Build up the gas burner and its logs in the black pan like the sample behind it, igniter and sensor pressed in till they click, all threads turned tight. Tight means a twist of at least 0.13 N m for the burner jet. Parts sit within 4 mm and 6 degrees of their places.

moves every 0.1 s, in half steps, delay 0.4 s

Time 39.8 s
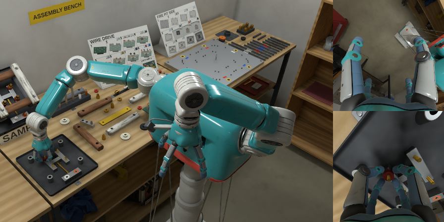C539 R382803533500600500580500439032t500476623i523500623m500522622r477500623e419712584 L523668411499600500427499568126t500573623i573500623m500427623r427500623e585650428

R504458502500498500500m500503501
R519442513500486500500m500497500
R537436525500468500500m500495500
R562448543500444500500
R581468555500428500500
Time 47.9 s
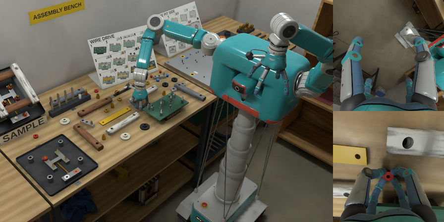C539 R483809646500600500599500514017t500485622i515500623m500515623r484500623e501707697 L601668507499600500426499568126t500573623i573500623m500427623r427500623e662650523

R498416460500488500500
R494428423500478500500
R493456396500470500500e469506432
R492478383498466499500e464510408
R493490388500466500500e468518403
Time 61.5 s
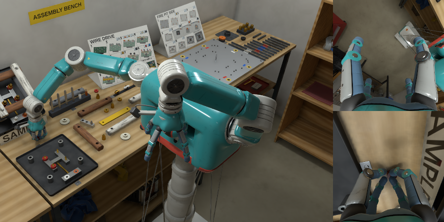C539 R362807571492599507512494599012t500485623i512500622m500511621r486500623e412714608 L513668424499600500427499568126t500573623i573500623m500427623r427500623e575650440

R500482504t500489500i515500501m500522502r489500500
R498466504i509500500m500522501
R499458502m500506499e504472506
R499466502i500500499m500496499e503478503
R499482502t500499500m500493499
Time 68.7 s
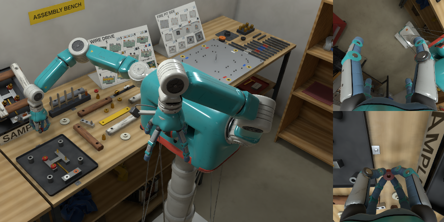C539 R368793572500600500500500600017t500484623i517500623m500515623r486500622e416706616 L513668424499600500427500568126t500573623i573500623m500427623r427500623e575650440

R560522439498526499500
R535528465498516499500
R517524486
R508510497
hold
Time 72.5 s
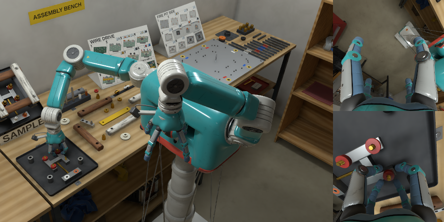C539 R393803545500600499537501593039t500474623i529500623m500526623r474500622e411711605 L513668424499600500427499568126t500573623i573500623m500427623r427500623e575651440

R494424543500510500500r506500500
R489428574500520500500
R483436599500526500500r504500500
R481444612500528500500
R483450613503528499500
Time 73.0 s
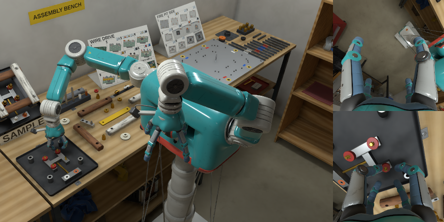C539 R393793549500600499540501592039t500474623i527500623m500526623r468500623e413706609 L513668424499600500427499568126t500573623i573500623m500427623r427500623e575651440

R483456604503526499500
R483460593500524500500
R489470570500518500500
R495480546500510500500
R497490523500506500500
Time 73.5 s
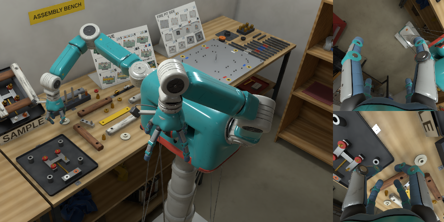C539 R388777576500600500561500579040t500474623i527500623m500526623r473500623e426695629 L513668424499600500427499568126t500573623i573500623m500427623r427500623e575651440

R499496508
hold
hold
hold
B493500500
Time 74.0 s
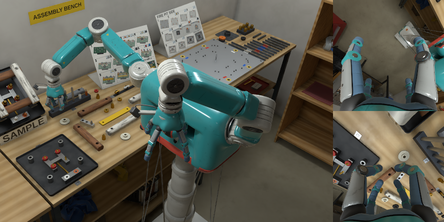C539 R386772590500600499570501571040t500474623i527500623m500526623r473500623e434690637 L513668424499600500427499568126t500573623i573500623m500427623r427500623e575651440

B481500500
B469500500
B458500501
B449500501
B442500501
B439500502
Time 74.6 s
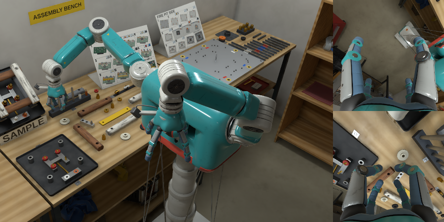C539 R388772592501600500570500571040t500474623i527500623m500526623r473500623e437690640 L515669426500600500427499568126t500573623i573500623m500427623r427500623e577651443

B440500502
R500498500 B442500502
B449500502
B459500502
B469499502
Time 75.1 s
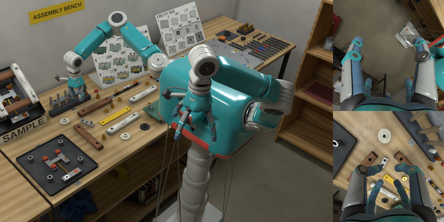C539 R408772614500600499570500571040t500474623i527500623m500526623r473500623e457690661 L535668448499600500427499568126t500573623i573500623m500427623r427500623e597651464

B482499502
hold
hold
hold
hold
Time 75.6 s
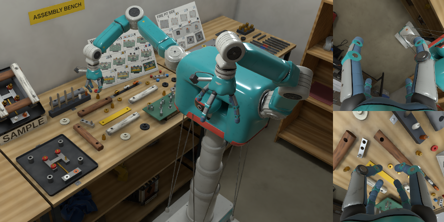C539 R426772632500600499570501572040t500474623i527500623m500526623r473500623e473690678 L554668467499600500427500568126t500573623i573500623m500427623r427500623e615651483

hold
hold
hold
hold
hold
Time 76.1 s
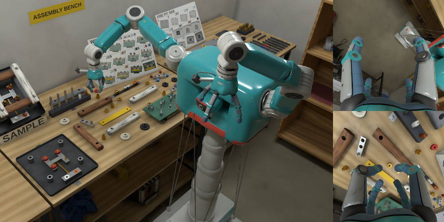C539 R426772633500600499570500572040t500474623i527500623m500526623r473500623e474690680 L554668468499600500426499568126t500573623i573500623m500427623r427500623e616651484

R499502517500504500500 B500500500
R493508536500508500500
R490516559500514500500
R486522577500518500500
R484526591500520500500
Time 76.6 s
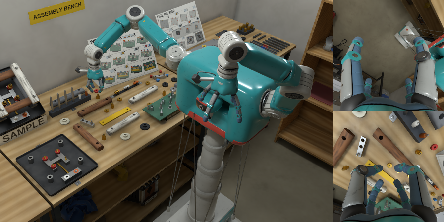C539 R426772633500600499570500572040t500474623i527500623m500526623r473500623e474690679 L554668467499600500426499568126t500573623i573500623m500427623r427500623e616651484

R482528601500522500500
R480530605500524500500
R479528602502524501500
R483526593502522501500
R484522580500520500500
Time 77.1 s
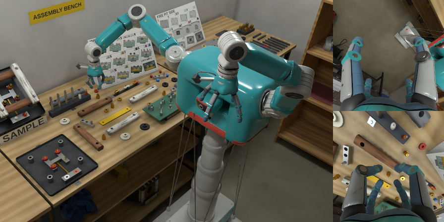C539 R423777650500600499579500561040t500474623i527500623m500526623r473500623e478689682 L554668467499600500426499568126t500573623i573500623m500427623r427500623e616651484

R490516559500514500500
R494510539501508503500
R497504521
R499498506500502500500
hold
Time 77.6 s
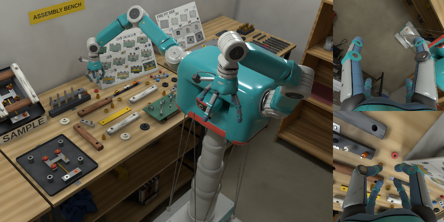C539 R417785676501600499590500543040t500474623i527500623m500526623r473500623e476691682 L554668467499600500426499568126t500573623i573500623m500427623r427500623e616651484

hold
hold
hold
R501498498
hold
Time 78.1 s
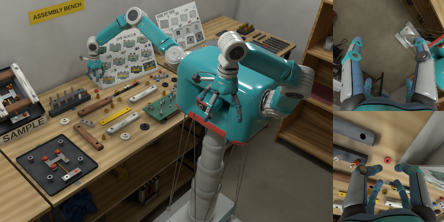C539 R416787681500600500592500539040t500474623i527500623m500526623r473500623e476692681 L554668467499600500426499568126t500573623i573500623m500427623r427500623e616651484

hold
hold
R498516499500506500500t500502500i497500499m500497499r504500499
R497536497500512500500t500508498i489500496m500488496r512500496
R497558497500516500500t500502500i496500499m500496499r504500499
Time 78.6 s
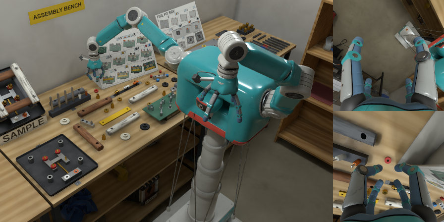C539 R416787681500600500592500539040t500474623i527500623m500526623r473500623e475692681 L554668467499600500426499568126t500573623i573500623m500427623r427500623e616651484

R495570498500516500500t500508497i488500496m500488496r512500496
R496564498500510500500t500498501i504500502m500504502r495500502
R500550500
R502534501
R502524501
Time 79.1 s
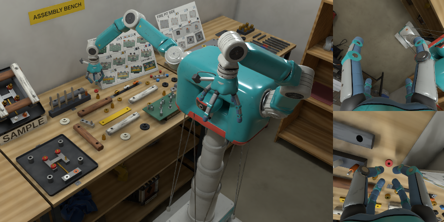C539 R416795680500600499595500531028t500478622i520500621m500520621r481500621e471695679 L554668467499600500426499568126t500573623i573500623m500427623r427500623e616651484

R502512501r499500500
hold
Rm500501500
hold
Rt500504500i497500500m500496500r504500500
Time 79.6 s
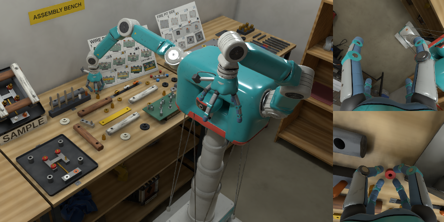C539 R415808680500600499596500527033t500477623i523500623m500523623r476500623e466703675 L554668467499600500426499568126t500573623i573500623m500427623r427500623e616651484

Rt500505500i496500500
Rt500505500i496500500m500495500r505500500
Rt500505500i496500500m500495500r505500500
R500498500t500505500i495500500m500495500r505500500
Rt500505500i495500500m500495500r505500500
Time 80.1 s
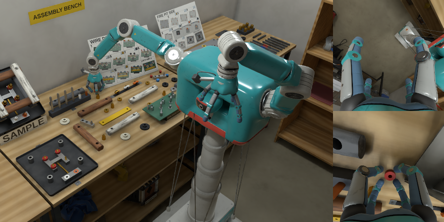C539 R415809680500600500596500527033t500477623i523500623m500523623r477500623e465703674 L554668467499600500426499568126t500573623i573500623m500427623r427500623e616651484

Rt500499500i499500500m500499500r505500500
Ri501500500r503500500
Rt500508496i489500495m500489495r509500495
Rt500515492i479500489m500480489r518500489
R502496501m500480489r518500489
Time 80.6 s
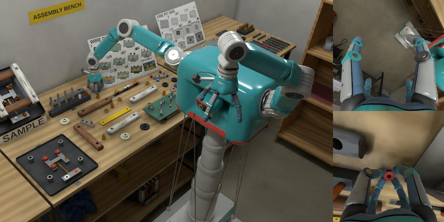C539 R415809680500600500596500527020t500484624i518500624m500518624r484500623e465703674 L554668467499600500426499568126t500573623i573500623m500427623r427500623e616651484

R502478501r517500490
R500454500t500513494
R499432497500502500500
R502420486500504500500
R507424453500512500500
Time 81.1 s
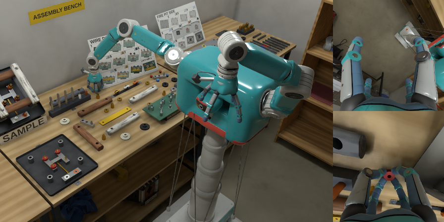C539 R415808680500600499596500527018t500485622i517500623m500516623r486500622e466703674 L554668467499600500426500568126t500573623i573500623m500427623r427500623e616651484

R509432419500518500500
R511440400500522500500
R511448391500526500500
R513452386500526500500
R512456387500526500500
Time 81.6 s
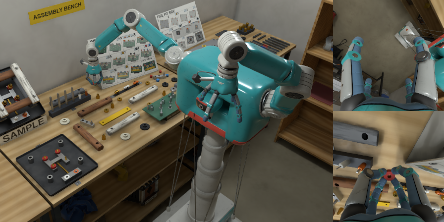C539 R416790672500600499598500521018t500485623i517500623m500516623r486500622e473694679 L554668468499600500426500568126t500573623i573500623m500427623r427500623e616651484

R511460396498524499500
R511464406498522499500
R508474432500516500500
R507482455500510500500i481501490r516501491
R505490478498506499500
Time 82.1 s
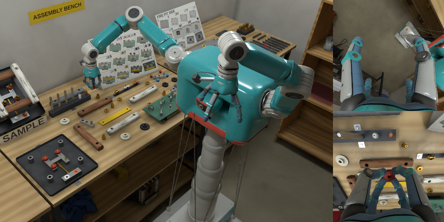C539 R419777642500600500600500498018t500485623i517500623m500516623r486500622e474691679 L554668467499600500426500568126t500573623i573500623m500427623r427500623e616651484

hold
hold
hold
hold
hold
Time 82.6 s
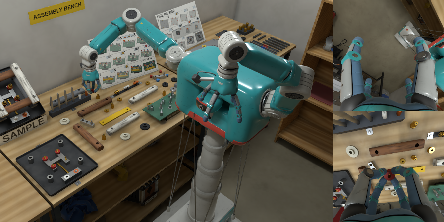C539 R421772628500600499599500487018t500485623i517500623m500516623r486500622e470692676 L554668467499600500426499568126t500573623i573500623m500427623r427500623e616651484

hold
R501498503
Rt500513493i481501490m499481490r516501492
Ri481501490m499481490r516501492
Ri481501490m499481490r516501492
Ri481501490m499481490r516501491 Le502494505 B501500500
Ri481501490m499481490r516501491 B508500500
Ri481501490m499481490r516501491 B521500500
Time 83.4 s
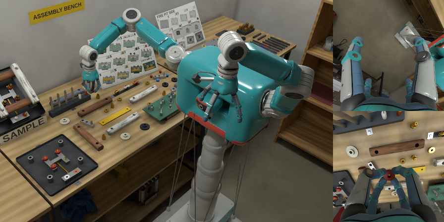C539 R421772628500600499599500487018t500485623i517500623m500516623r486500623e470692676 L554668467499600500426499568126t500573623i573500623m500427623r427500623e616651484

R495500496i481501490m499481490r516501491 B534500500
Ri481502490m499481490r516502491 B544500500
Ri481502490m499481490r516502491 B553500501
Ri481502490m499481490r516502491 B557500501
Ri481502490m499481490r516502492 B556500501
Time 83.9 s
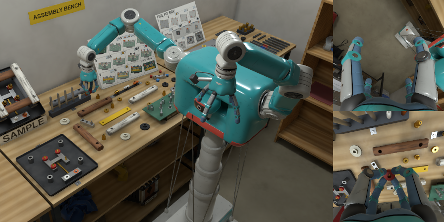C539 R417771624500600499599500487018t500485623i517500623m500516623r486500623e467692672 L551668464499600499426500568126t500573623i573500623m500427623r427500623e613650481

Ri481502490m499481490r516502492 B550500501
Ri481502490m499481490r516502492 B542500501
R505496504500500500500i481502490m499481490r516502491 B530500501
Rt500514493i481502490m499481490r516502491 B516500501
Ri481502490m499481490r516502491
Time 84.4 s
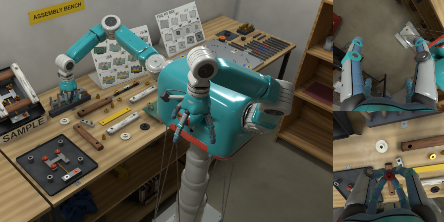C539 R396772602500600499599500487018t500485623i517500623m500516623r486500623e448692651 L530668441499600500426499568126t500573623i573500623m500427623r427500623e594650461

Ri481502490m499481490r516502491
Ri481502490m499481490r516502491
Ri481502490m498481490r516502492
Ri481502490m498481490r516502492
Ri481502490m498481490r516502492
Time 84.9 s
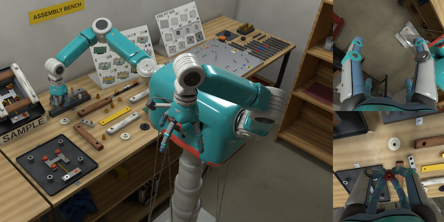C539 R389772594500600499599500487018t500485623i517500623m500516623r486500623e438692641 L523668433499600500426499568126t500573623i573500623m500427623r427500623e585650451

Ri481502490m498481490r516502491
Ri481502490m498481490r516502491
Ri481502490m498481490r516502491
Ri481502490m498481489r516502491
R505500489500502500500i481502490m498480489r516503491
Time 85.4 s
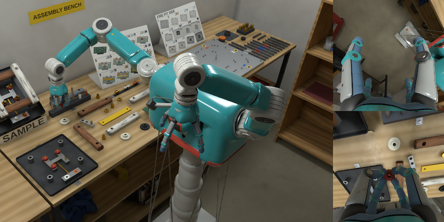C539 R389772594500600499599500487018t500485623i517500623m500516623r486500623e438692641 L523668433499600500426499568126t500573623i573500623m500427623r427500623e585650451

R509506474500506500500i481503490m498480489r516503491
R513514451500510500500i481503490m498481490r516503491
R517522431500512500500i481503490m498481490r516503491
R523526414500516500500i481503490m498481490r516503491
R527530403500520500500i481503490m498480489r516503491
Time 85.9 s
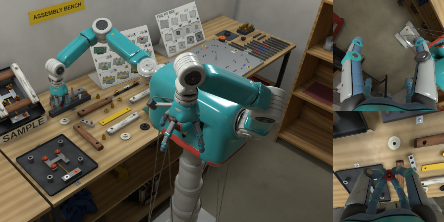C539 R390772592500600499599500486018t500485623i517500623m500516623r486500623e438693641 L523668434499600500426500568126t500573623i573500623m500427623r427500623e585650451

R529532399500520500500i481503490m498480489r516503491
R529532399499518502500i481503490m498480489r516503491
R529532399499520502500i481503490m498480489r516503491
R529530399498520499500i481503490m498480489r516503491e466534418
R526528406498518499500i481503490m498480489r516503491
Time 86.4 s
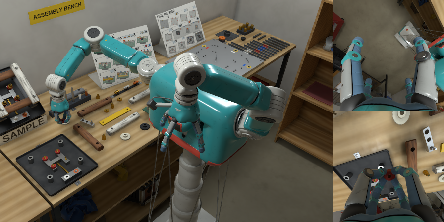C539 R396780570501600500596499472018t500485623i517500623m500516623r486500623e429699631 L523668433499600500426499568126t500573623i573500623m500427623r427500623e585650451

R522526416500516500500i481503490m498480489r516503491
R517520437500514500500i481503490m498480489r516503491
R515512456497510501500i481503490m498480489r516503491
R510504478i482503490m498480489r516503491
Ri482503490m498480489r516503491
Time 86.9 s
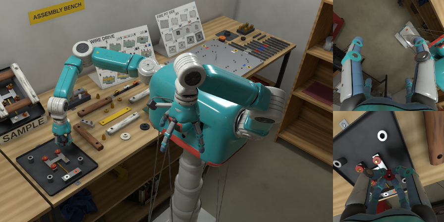C539 R403789543501600499589499455018t500485623i517500623m500516623r486500623e420709611 L523668433499600500426499568126t500573623i573500623m500427623r427500623e585650451

R499498502500500500500i482503490m498480489r516503491
Ri482503490m498480489r516503491
Ri482503490m498480489r516503491
R502506501i482503490m498480489r516503491
R500518500t499514492i482503490m498480489r516503491
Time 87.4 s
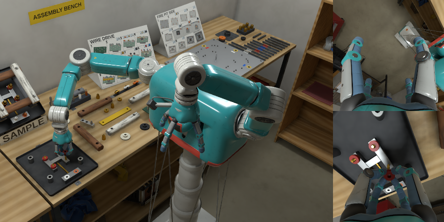C539 R405792534500600499587499450018t500485623i517500623m500516623r486500623e418713602 L523668433499600500426499568126t500573623i573500623m500427623r427500623e585650451

R500524500i482503490m498480489r516503491
R500520500i482503490m498480489r516503491
R499514502i482503490m498480489r516503491
R501512503i482503491m498480489r516503491
R502508501i482503491m498480489r516503491
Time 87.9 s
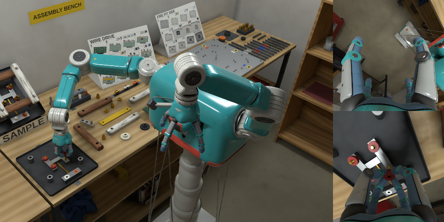C539 R405795534500600499587499450018t500485623i517500623m500516623r486500623e418715601 L523668433499600500426499568126t500573623i573500623m500427623r427500623e585650451

Ri482503491m498480489r516503491
Ri482503490m498480489r516503491
Ri482503490m497480489r516503491
Ri482503490m497480489r516503491
Ri482503491m497480489r516503491
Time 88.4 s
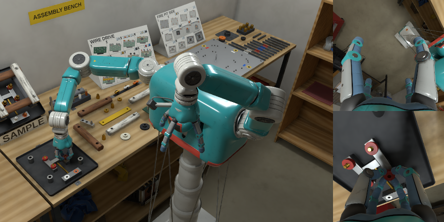C539 R405799534500600499587499450017t500486623i517500623m500516623r486500623e417717600 L523668433499600500426499568126t500573623i573500623m500427623r427500623e585650451

Ri482503491m497480489r516503491
R502494501i482503491m497480489r516503491
Ri482503491m497480489r516503491
Ri482503491m497480489r516503491
Ri482504491m497480489r516504491
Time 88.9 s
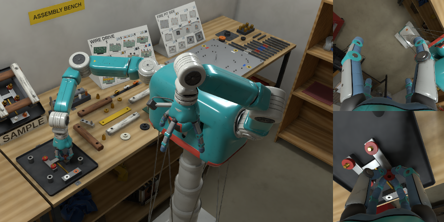C539 R405799534500600499587499450017t500486623i517500623m500516623r486500623e417717600 L523668433499600500426499568126t500573623i573500623m500427623r427500623e585650451

Ri482504491m497480489r516504491
R500500500i482504491m497480489r516504491
R502510501i482504491m497480489r516504491
R502518501i482504491m497480489r516504491
R502516501i482504491m497480489r516504491
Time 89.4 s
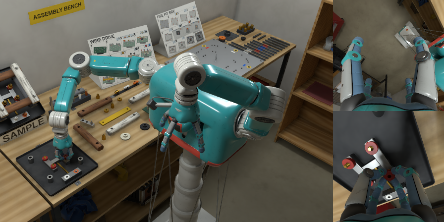C539 R405799534500600499587499450017t500486623i517500623m500516623r486500623e417717600 L523668433499600500426499568126t500573623i573500623m500427623r427500623e585650451

R502510501t499514492i482504491m497480489r516504491
Rt499514492i482504491m497480489r516504491
Rt499514492i481504490m497479488r517504490
Rt499516491i479504489m497477487r519504489
Rt499518489i476504486m497475485r521504487
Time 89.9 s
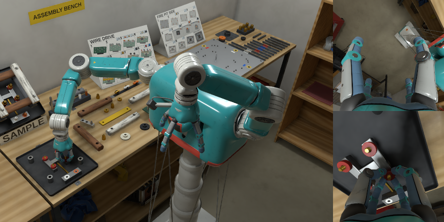C539 R405802534500600499587499450017t500485623i517500623m500516623r486500623e417719600 L523668433499600500426500568126t500573623i573500623m500427623r427500623e585650451

Rt500512493i484502492m498482491r515502492
Rt500503499i496501499m499496499r504501499
Rt500499500i501500500m500501500r499500500
Rt500498500i502500500m500503500r498500500
Rt500497499i503500499m500503499r497500499
